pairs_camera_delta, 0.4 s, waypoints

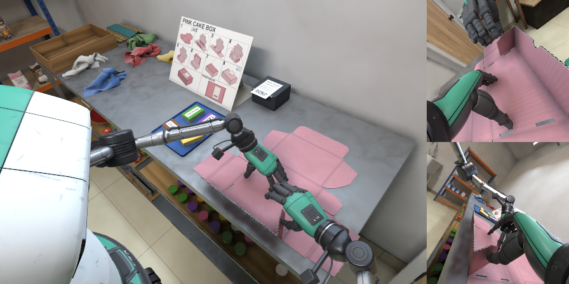R 165 172 687, -27 18 95, -48 -88 3, 64, tips 15 6 124, 21 85 125, 4 86 125, -12 86 122, -28 88 110. L 153 131 834, 13 70 70, -77 -38 52, 96, tips 15 13 123, 21 -104 125, 4 -106 124, -13 -107 122, -28 -105 102. Base. Camera 1510, -10 -70 -71

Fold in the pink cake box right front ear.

R: position x=-40 y=+8 z=+15 rotation rx=+0.1 ry=+0.0 rz=+0.2 grip=-3 thumb thumb_x=+0 thumb_y=+3 thumb_z=+0 index index_x=+0 index_y=+0 index_z=+0 middle middle_x=+0 middle_y=+0 middle_z=+0 ring ring_x=+0 ring_y=+0 ring_z=+0 | L: position x=-1 y=+13 z=+14 rotation rx=+0.4 ry=-1.5 rz=+1.6 thumb thumb_x=+0 thumb_y=-2 thumb_z=+0 index index_x=+0 index_y=-1 index_z=+0 middle middle_x=+0 middle_y=+0 middle_z=+2 little little_x=+0 little_y=+0 little_z=+0 | base forward=+0 left=+0 turn_left=+0.0
